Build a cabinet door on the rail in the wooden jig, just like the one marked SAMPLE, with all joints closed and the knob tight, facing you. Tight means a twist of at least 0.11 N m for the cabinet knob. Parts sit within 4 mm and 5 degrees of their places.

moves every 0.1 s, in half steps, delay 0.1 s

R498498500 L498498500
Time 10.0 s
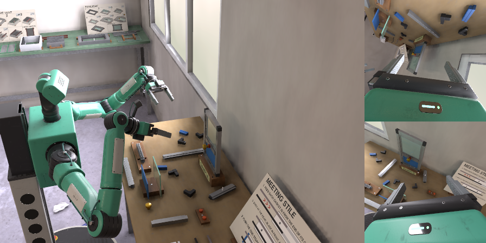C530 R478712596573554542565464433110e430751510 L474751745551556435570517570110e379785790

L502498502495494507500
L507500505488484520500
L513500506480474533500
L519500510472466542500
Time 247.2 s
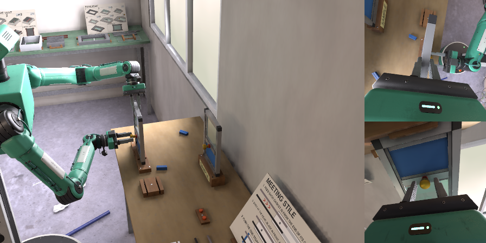C530 R431775696596500529471506596046e375778586 L440739699512588455404500473019e355719766

R498498498394500470500
R501498496394500470500e546472504
R498498498396500470500
R501498496396500468500e544466506
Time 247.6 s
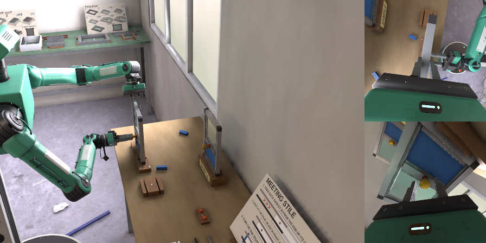C530 R432775696596500529481576562046e384773586 L440739699512588455404500473019e355720766

R498500498394500470500
R501500496394500470500e543462510
R499500496394500470500
R501498496396500468500e542460514
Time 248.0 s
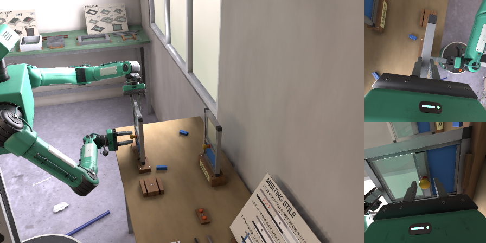C530 R431776695596500529502600491046e392766588 L440739699512588455404500473019e355719766

R498500498396500470500
R500498498394500470500e541456520
R500498498394500470500
R501498496396502470500e536452523
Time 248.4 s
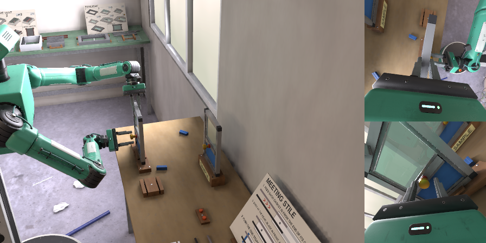C530 R432776695596500529522563425046e401757590 L440739699512588455404500473019e355719766

R498498498396502470500
R498498498398500471500
R498498498413500476500e526454525
R500498498434500482500
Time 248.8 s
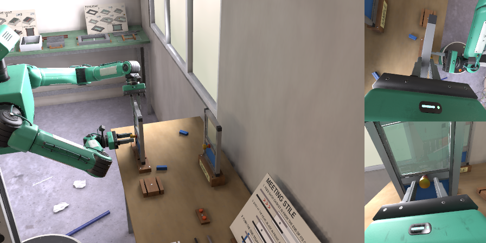C530 R431776695596500528528491405046e408748595 L440739699512588455404500473019e355719766

R500496498463500489500
R498498498
hold
hold
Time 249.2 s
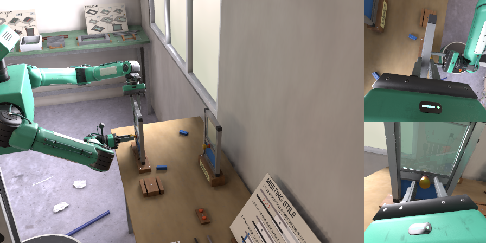C530 R432776695596500529527467410046e410742598 L440739699512588455404500473019e355719766

R498496500
R498494500500500500477
R498494500
hold
hold
